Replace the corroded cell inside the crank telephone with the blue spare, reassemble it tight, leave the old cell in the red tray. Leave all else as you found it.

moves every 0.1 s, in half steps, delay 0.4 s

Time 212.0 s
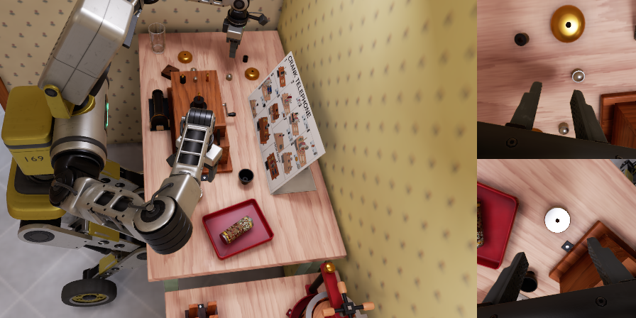C557 R497751397500600501413499550075e484684327 L524763534499600500484499401037e454707532

L508518506
L502504499500500500500
L500500500
hold
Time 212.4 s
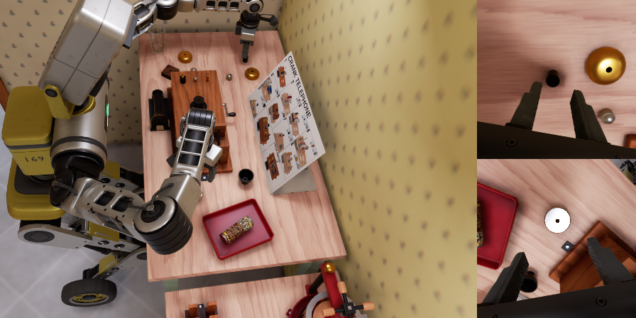C557 R497751398500600501413499550075e484685327 L533774544500600500491500400037e464715525

hold
hold
L500512500
L500524500
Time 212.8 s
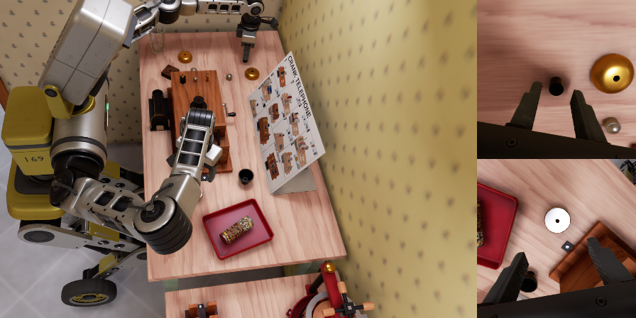C557 R497751398500600501413499550075e484685327 L534776545500600500491500400037e465715525

L501530502
L501528502
L500520500
L499510498
hold
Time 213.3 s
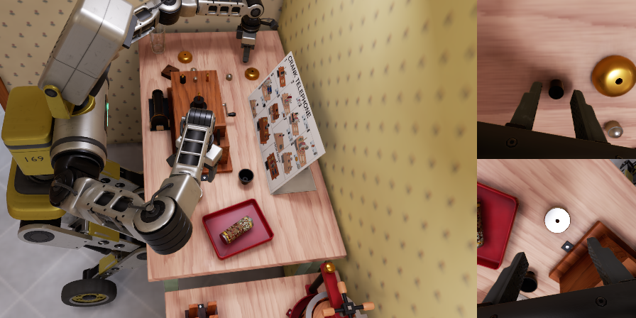C557 R497751398500600501413499550075e484685327 L534779545500600500491500400037e465717525

L500500500
L500500500500500500463
hold
L500502500
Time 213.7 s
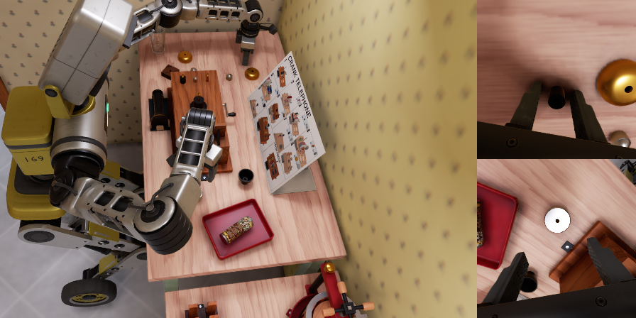C557 R497751398500600501413499550075e484685327 L534782545500600500491500400037e465718525

hold
hold
hold
L500476500500498500500
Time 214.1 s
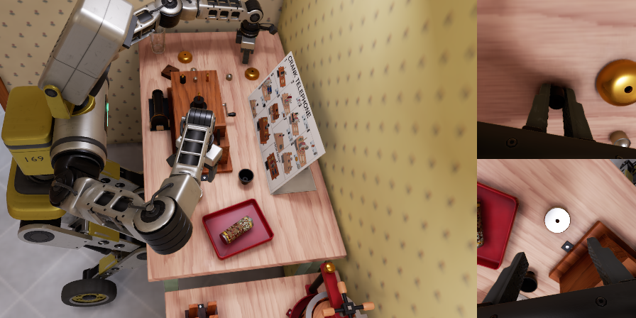C557 R497751397500600501413499550075e484685327 L534783545500600500491500400016e465718525

L499446498500496500500
L493418492500494500500e487452506
L487406479500490500500
L477410461500488500500
L465426444500488500500
L456442428500488500500
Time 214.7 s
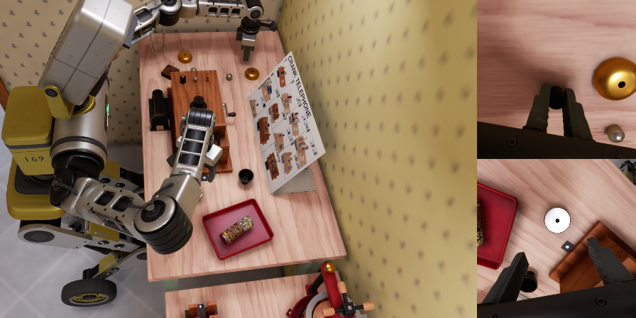C557 R497751398500600501413499550075e484685327 L534775544500600500493500400016e464713526

L448454418498488501500
L446462412499488503500
L446464412499488503500e466476511
L446464410498488501500e473474507
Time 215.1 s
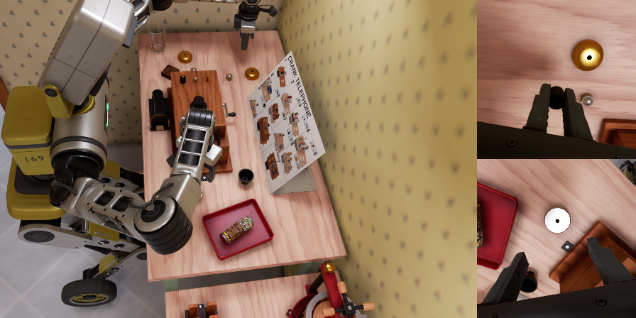C557 R497751398500600501413499550075e484685327 L528757535501600501502501400016e454703531

L446466410498488501500
L446468410499488503500
L446472410499488503500
L449478415498490501500
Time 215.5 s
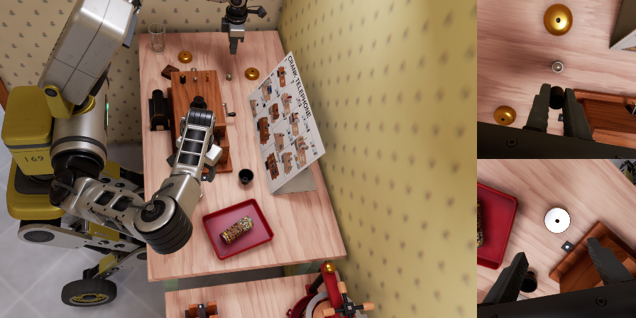C557 R497751398500600501413499550075e484685327 L516748516501600501510501401016e446698535

L455488426498490501500e498480492
L471506449
L485520473498496501500
L494518489
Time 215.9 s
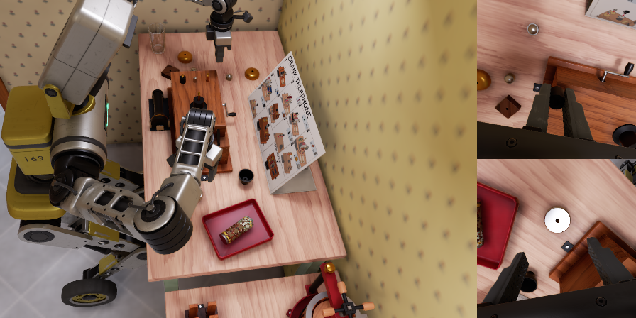C557 R497751397500600501413499550075e484685327 L505742497500600501519501402016e443695534

hold
hold
hold
L503504501493500498500
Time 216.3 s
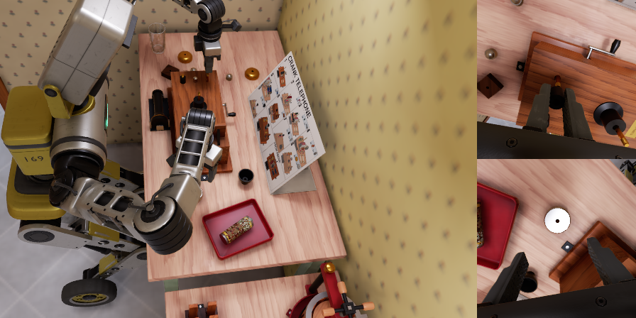C557 R497751398500600501413499550075e484685327 L499743488500600500524500403016e443694534

L503510501487500498500
L503514501489500497500
L500514500
L501514502
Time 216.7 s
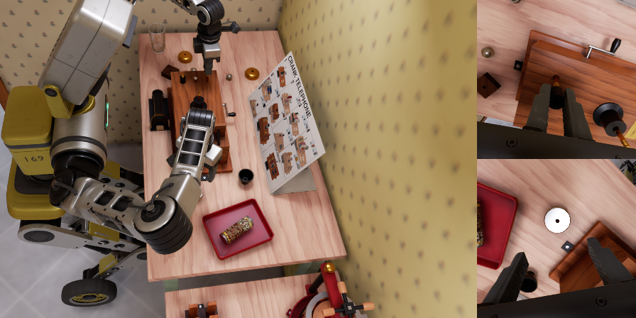C557 R497751397500600501413499550075e484684327 L499744488501600498524498403016e443694534

L499514504
L499512503
L499512503503500501500
L500512500507500502500
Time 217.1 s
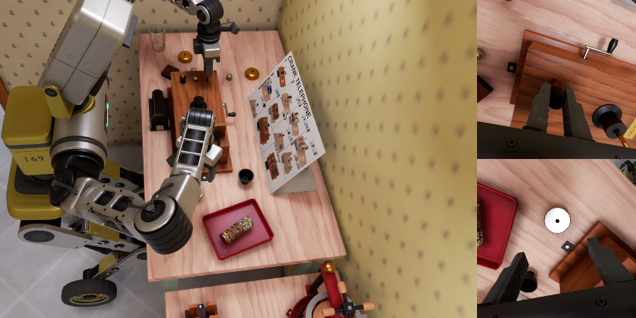C557 R497751397500600501413499550075e484684327 L499747488502600493524493403016e442697536

L500512500511500503500
hold
L500502500503500501500
hold
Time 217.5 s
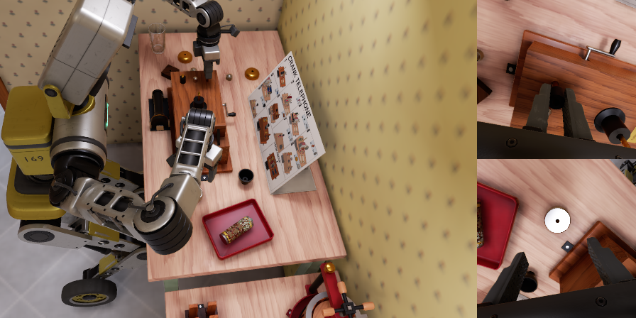C557 R497751397500600501413499550075e484684327 L499749488502600495524494403016e442697536

hold
L500508500502500499500
L500516500504500501500
L500520500
L502518499
